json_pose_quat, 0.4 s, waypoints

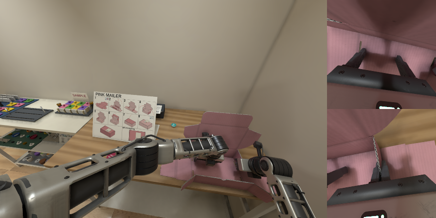R 496 -279 30, 50 6 -86, 13 -99 1, 3. L 485 -112 17, 26 2 -96, 9 -100 0, 85. Base. Camera 121 22 573, 80 20 -57, 24 -97 0
{"right": {"position": [0.496, -0.279, 0.030], "rotation": [0.014, -0.963, -0.065, -0.262], "gripper": 0.003}, "left": {"position": [0.485, -0.112, 0.017], "rotation": [0.006, -0.990, -0.045, -0.133], "gripper": 0.085}, "base": [0.000, 0.000, 0.000]}

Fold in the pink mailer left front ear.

{"right": {"position": [0.496, -0.277, 0.020], "rotation": [0.017, -0.967, -0.072, -0.246]}, "left": {"position": [0.487, -0.109, 0.000], "rotation": [0.006, -0.990, -0.054, -0.130]}}
